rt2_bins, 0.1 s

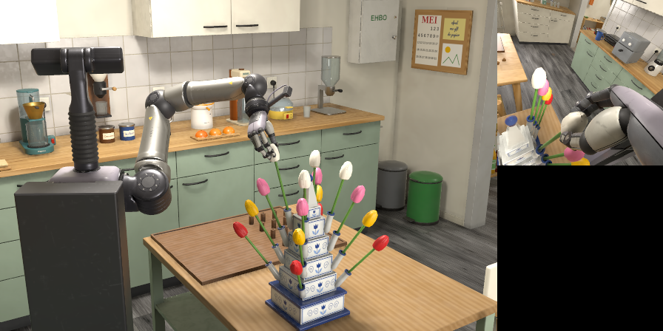R 50 -484 445, -18 -44 -88, -89 46 -4, 24, tips 12 20 105, 20 56 105, 5 57 106, -8 35 50. Base. Camera -1372 -389 833, 96 -2 -28, -2 -100 -1

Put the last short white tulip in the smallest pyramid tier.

0 128 127 123 128 128 128 225 128 128 128 128 128 128 128 128 128 128 128 128 128 128 128
